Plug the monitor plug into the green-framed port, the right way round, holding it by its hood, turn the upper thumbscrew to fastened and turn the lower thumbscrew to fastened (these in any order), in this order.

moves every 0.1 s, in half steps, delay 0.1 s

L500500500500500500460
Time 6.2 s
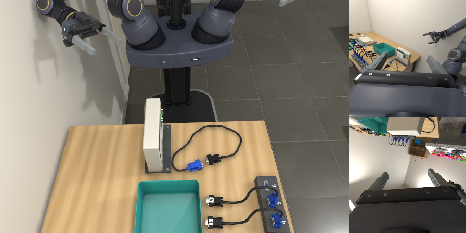C553 R445627415578528444547534582110e425556497 L566608446420512441440495580110e571563535

L494508488502500496460
L485520470504502492460
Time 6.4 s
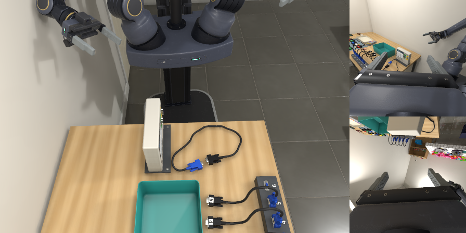C553 R445627415578528444547534582110e425556497 L566608446420512441440495580110e571563535

L474538445506504486460
L464556423509506480469
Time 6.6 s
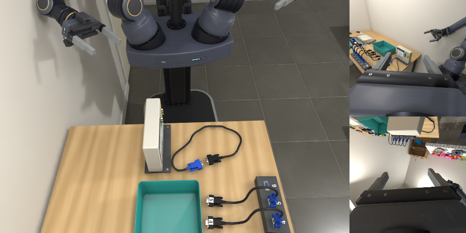C553 R445627415578528444547534582110e425556497 L563613440420518443441496581074e574561529

L461566411509508478500
L459568407511508476500
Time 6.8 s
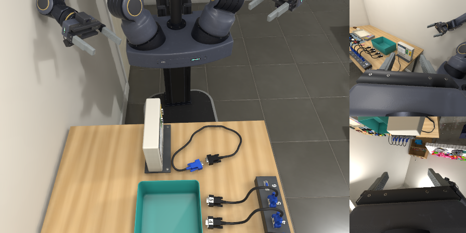C553 R445627415578528444547534582110e425556497 L558620430420527446444498583058e576559518

L461568411511506476500
L461572411511506476500
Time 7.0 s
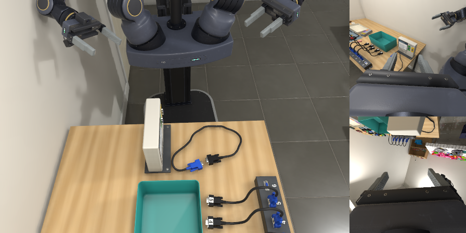C553 R445627414578528444547534582110e425556497 L555625422421534449446499584058e577558513

L461574411509506478500
L460572415509508478500
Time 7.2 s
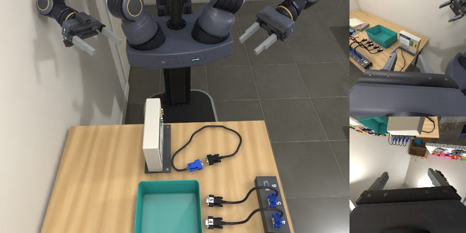C553 R445627415578528444547534582110e425556497 L550633413423542453448500585058e578558500

L462574415509508478500
L464574417509506478500
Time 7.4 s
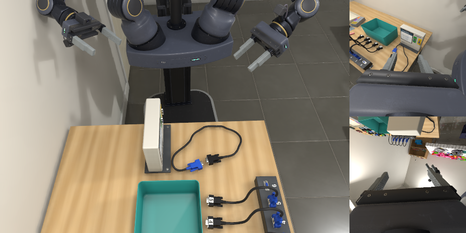C553 R445627414578528444547534582110e425556497 L545644401425552458452502588058e575560481

L464574419511506478500
L464576419511508480500
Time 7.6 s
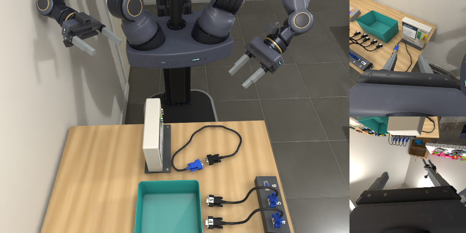C553 R445627414578528444547534582110e425556497 L541652392429559463455502589058e572563469

L466578419509508480500e453544395
L466578421509508480500
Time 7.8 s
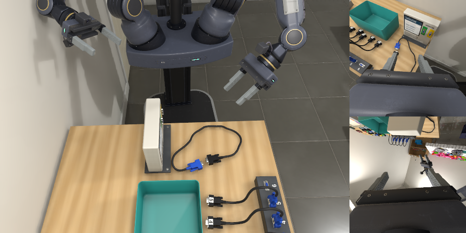C553 R445627414578528444547534582110e425556497 L538659385431564467457501590058e570565463

R500498504 L466576423509508480500
L468578423509508480500
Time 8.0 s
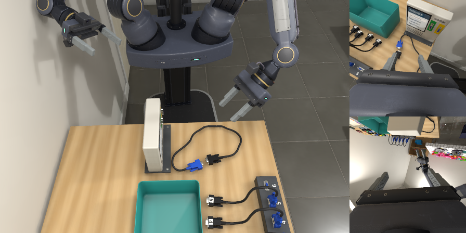C553 R445627414578528444547534582110e426556497 L533670374436572472461501592058e561574447

L466584423509508482500
L462586427508506484500
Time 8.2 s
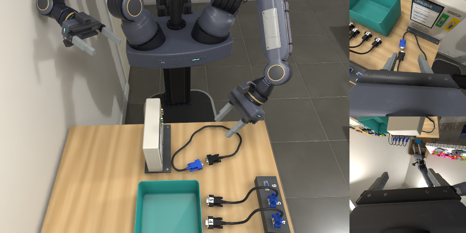C553 R445627415578528444547534582110e426556497 L530677367439576476464501593058e558578442

L462576445504504488500
L465560469500502492500
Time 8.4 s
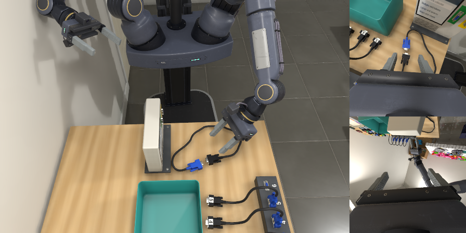C553 R445627414578528444547534582110e426556497 L524688359444580481467499594058e550591431

L476538485
L486520494
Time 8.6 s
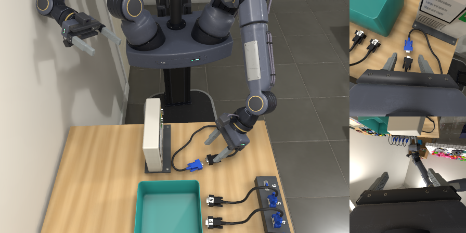C553 R445627414578528444547534582110e426556497 L521692357445581481467500594058e549593429

L496508498
hold
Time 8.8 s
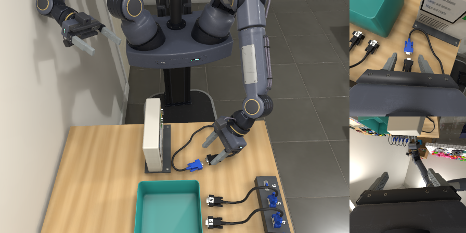C553 R445627415578528444547534582110e426556497 L520694357445581480467500594058e548595428

hold
hold
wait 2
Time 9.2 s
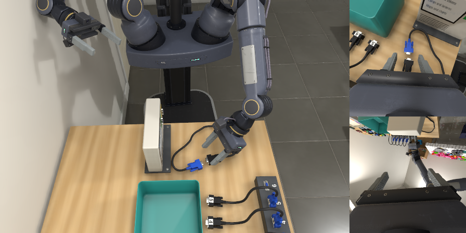C553 R445627415578528444547534582110e426556497 L520694357445581480467500594058e548596428

L502496504
hold
L502498502
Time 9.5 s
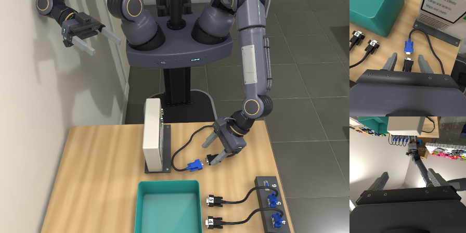C553 R445627415578528444547534582110e426556497 L520694357445581480467500594058e548595428

hold
hold
L492512500500500500492
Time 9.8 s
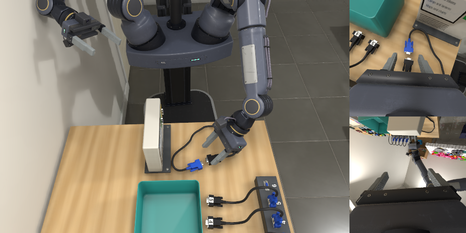C553 R445627415578528444547534582110e426556497 L521694357445581480467500594058e548595428

L482526497
L476538495
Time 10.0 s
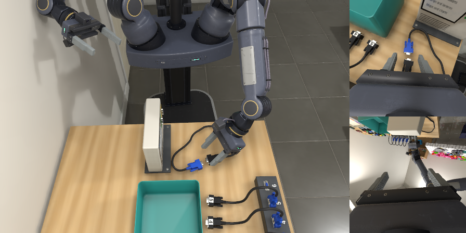C553 R445627415578528444547534582110e426556497 L519697356445581480467500594054e547597427

L472544495
L474540495500500502500
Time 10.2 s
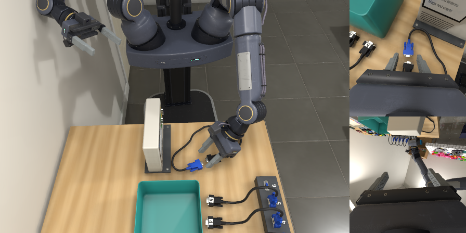C553 R445627415578528444547534582110e426556497 L516701356445581480467500594050e546599426

L478532495
L486520498500500500500
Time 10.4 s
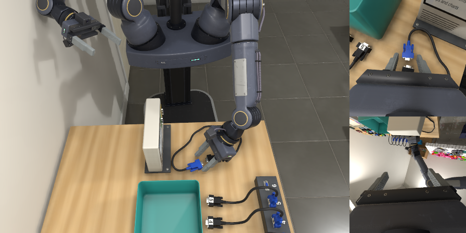C553 R445627414578528444547534582110e426556497 L514705355444581481467500594050e545603424

L494508500
hold
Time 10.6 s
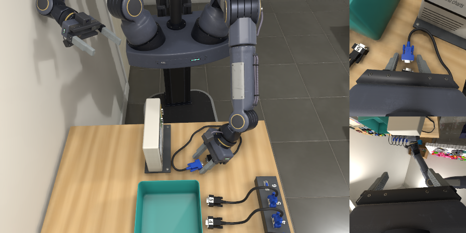C553 R445627414578528444547534582110e426556497 L512707355444581481467500594050e544605423

hold
L500498502500500500460
L500498502500500500460
L500500502500500500460
hold
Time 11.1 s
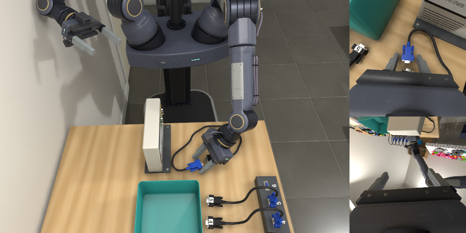C553 R445627415578528444547534582110e426556497 L512707355445581481467500594050e544606423

hold
L502498502500500500463
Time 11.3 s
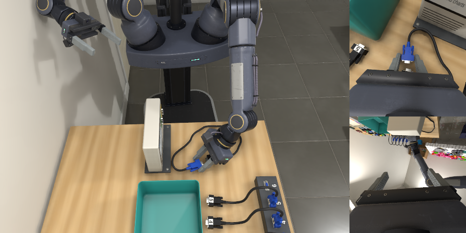C553 R445627415578528444547534582110e426556497 L512707355445581481467500594034e544606423

hold
hold
hold
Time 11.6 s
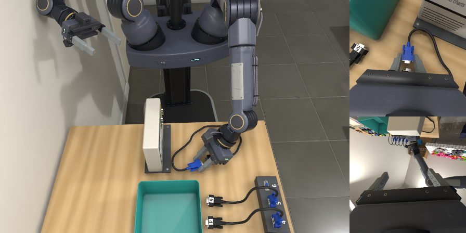C553 R445627415578528444547534582110e426556497 L512707355445581481467500594033e544606423

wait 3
R520504493494490506460 L502490502
R542514483488476514460 L504478502e494488506
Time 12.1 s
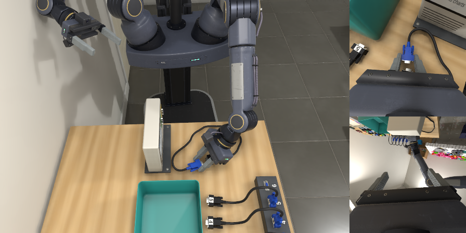C553 R445627414578528444546535582110e426556497 L512707355445581481467500594033e544606423

R567522472479462521460 L506460504e494476510
R583530464473452527460 L508446506
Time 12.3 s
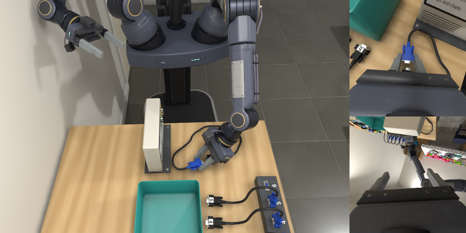C553 R453630410584531455529545585090e420557491 L513703355445581481467500594033e543603425

R589532463469448525460 L514444512498504504500
R591536461467444523460 L517444521494508508500
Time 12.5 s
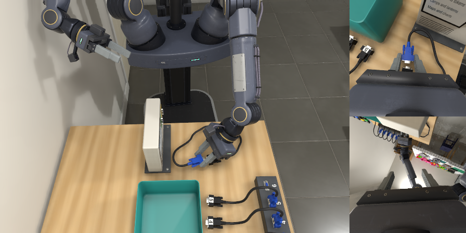C553 R460633407587534465513553584070e418559487 L513698355444581481467500594033e543600426

R589538461467444519500 L521450527492512510500
R589538461468444515500 L523456535490516512500
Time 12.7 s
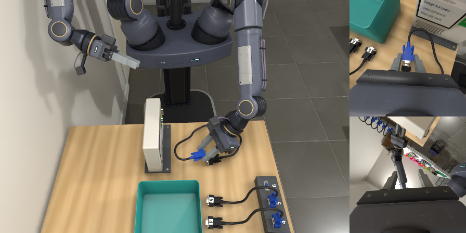C553 R472638401591539483486565574043e411565470 L516691358440578480472502596033e548594429

R589542461468444511500 L525462541488518514500
R587542460468444507500 L525466541488520516500
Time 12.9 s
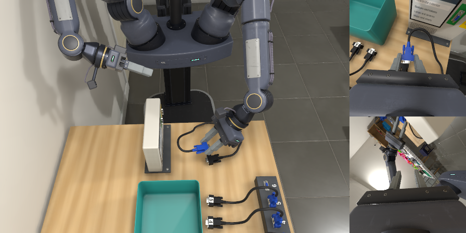C553 R480641397591541495471571565036e410567464 L518688361436575481476505597033e551592430

R585544462468442501500 L527466543488520516500
R583546462470442497500 L527468541488518516500
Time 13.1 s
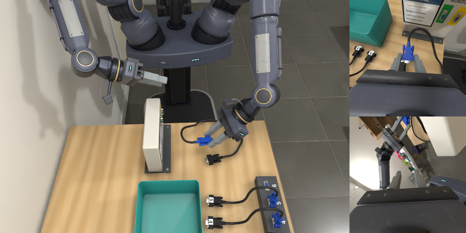C553 R491647392589543514455578543036e413578443 L521684367430569483485509598033e560588434

R585548460470442493500 L525466543486520516500
R583550460470442491500 L525468543486520516500
